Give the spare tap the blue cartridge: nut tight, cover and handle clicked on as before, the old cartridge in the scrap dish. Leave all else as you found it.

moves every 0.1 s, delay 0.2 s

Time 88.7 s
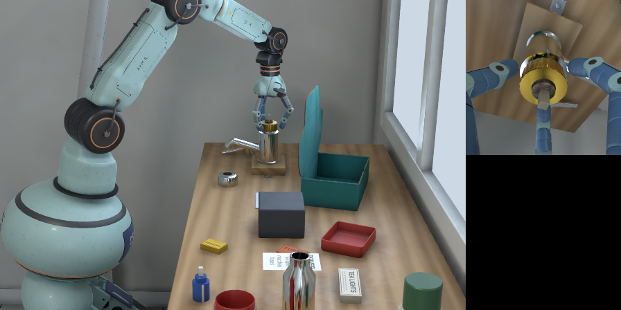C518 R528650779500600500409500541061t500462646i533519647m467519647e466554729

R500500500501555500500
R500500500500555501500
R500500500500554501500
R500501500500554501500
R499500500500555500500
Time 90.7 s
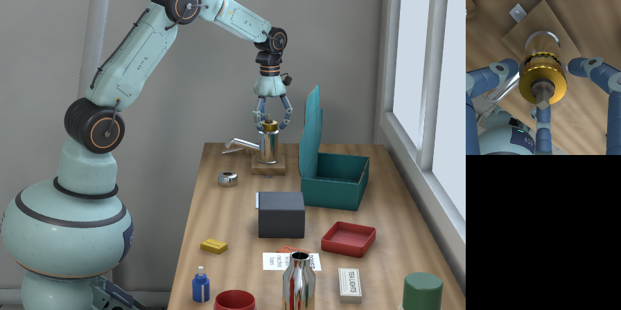C518 R528651779500600499513499401061t500462646i533519647m467519647e466555729

R500500500501552500500t500504500i495497499m504497500
R500500500501538500500t500505500i495498499m504497499
R500499500500521500500t500516496i479488492m521488493
R500500500499509500500t500504500i496498500m504498500
Rt500504499i496498499m504498499
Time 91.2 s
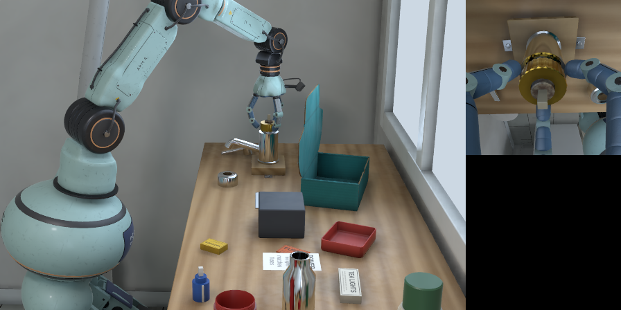C518 R528650779500600500439500421047t500468646i526515645m473516645e466555729

R500500500500500500500t500521492i475487488m524485488
Rt500536481i459477470m541476470
R500500500500497500500t500540476i454474462m545473462
R500499500500479500500i456475462
R500499500500458500500i456475463
R500499500500448500500
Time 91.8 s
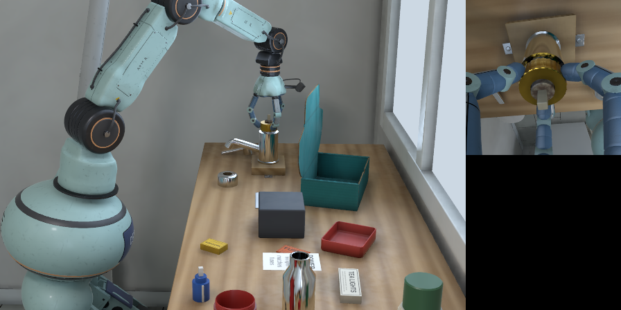C518 R528651779500600500442499419043t500470645i524514645m474516645e467555729

R499499500500445499500
R499499500500445499500
R499499499500445500500
R500499499500445500500
R500499499500445499500
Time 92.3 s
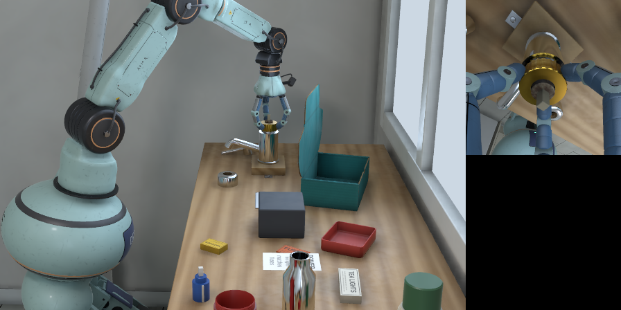C518 R528651780500600499546500411043t500470645i525515645m475516645e466555729

R500499499500445499500
R500499499500445500500
R500499499499446500500
R500499499500446499500
R500499499500446499500m544472462
